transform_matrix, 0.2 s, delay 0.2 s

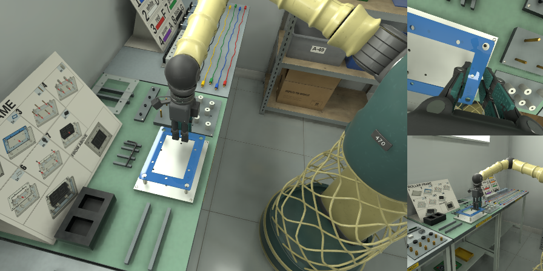R 686 -274 929, 0 0 -100, -54 -84 0, 28. Base. Camera 843 234 1568, -26 -57 -77, -94 34 6
matrix: 0.843 -0.538 0.003 0.686 -0.538 -0.843 -0.001 -0.274 0.003 -0.001 -1.000 0.929; gripper: 0.028
base: 0.000 0.000 0.000

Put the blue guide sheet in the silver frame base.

matrix: 0.842 -0.539 0.004 0.687 -0.539 -0.842 0.001 -0.275 0.003 -0.003 -1.000 0.924; gripper: 0.018
